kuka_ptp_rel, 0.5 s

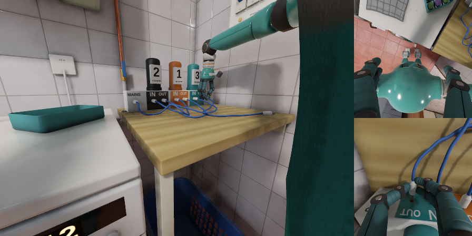R joints -36 108 53 65 105 -81 -93, 414 -692 904, 5 -10 -99, 27 96 -9, 7, tips 0 -13 144, 12 11 146, -12 12 146. L joints 167 43 -71 79 -40 115 -1, 304 -5 1259, 0 0 -100, 0 -100 0, 126, tips 0 75 145, 12 -74 147, -12 -74 147. Torso joints 373. Base. Camera 150 -75 946, 58 -78 -24, -80 -60 0

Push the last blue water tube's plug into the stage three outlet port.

R: PTP_REL {A1 -1.59, A2 3.74, A3 -2.26, A4 -5.06, A5 4.26, A6 1.66, A7 -3.00}
R: GRIP(0.0)
